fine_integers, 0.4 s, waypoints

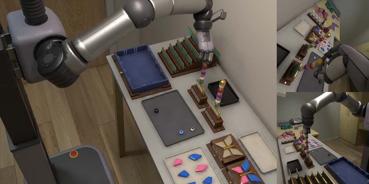R 585 -167 213, 0 0 -100, -29 -96 0, 8, tips 14 24 91, 15 52 92, 5 37 55, -8 34 49. Base. Camera -2 -937 1088, 26 61 -75, 92 -39 0
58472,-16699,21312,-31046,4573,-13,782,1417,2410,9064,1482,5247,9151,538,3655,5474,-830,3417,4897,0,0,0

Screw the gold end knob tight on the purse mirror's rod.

58452,-16700,21206,-30897,5435,20,1169,1344,2089,9120,1516,5557,9170,538,3656,5560,-829,3418,4967,-16,0,1
